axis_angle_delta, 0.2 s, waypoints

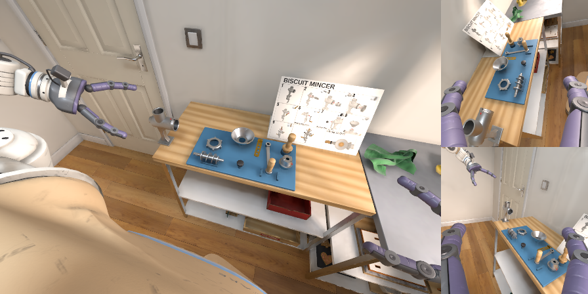R 319 -122 382, 22 97 -7, 97 -21 9, 126, tips 0 -74 146, 0 74 147. L 257 468 376, 63 -60 -50, -77 -54 -32, 126, tips 0 75 146, 0 -74 147. Base. Head 34 49. Camera 79 45 662, 55 37 -75, 56 -83 0

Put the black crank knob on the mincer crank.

right position: 0.0 0.0 0.0
left position: 0.0 0.0 0.0
